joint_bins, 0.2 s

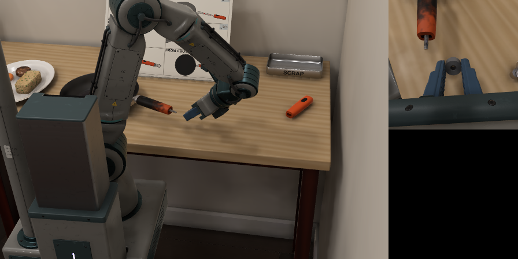R joints 78 11 15 128 35 77 35, 293 -186 910, 34 66 -67, 89 -45 0, 22. Torso joints 381. Base. Camera -997 -391 1723, 82 13 -55, 13 -99 -3

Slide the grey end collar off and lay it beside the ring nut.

108 108 134 128 101 93 168 2 128 128 128 128
